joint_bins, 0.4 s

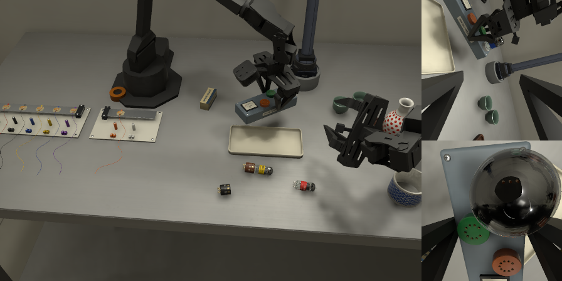R joints 68 13 99 1 70 125, 203 -101 89, -3 -4 -100, 84 54 -5, 58. L joints 38 54 39 68 113 141, 341 28 171, -85 -42 -32, -46 27 85, 56. Camera 1031 -169 786, -69 -8 -72, -9 100 -2

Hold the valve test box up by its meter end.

117 134 108 124 146 62 207 123 125 139 136 121 139 216
